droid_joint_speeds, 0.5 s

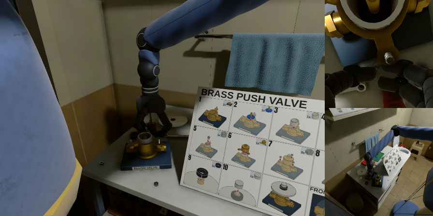R joints 80 15 -110 91 -68 -10 73, 706 35 833, -1 0 -100, -4 100 0, 4, tips 0 -16 159, 15 12 161, -15 9 159. Torso joints 866. Camera 69 -281 1276, 84 36 -42, 37 -93 -4

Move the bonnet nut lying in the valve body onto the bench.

[0.13, 0.02, 0.08, 0.15, -0.14, 0.07, 0.06, 1.00, 0.000, 0.000, 0.000, 0.000, 0.000, 0.000, 0.000, 0.000, 0.000, 0.000]
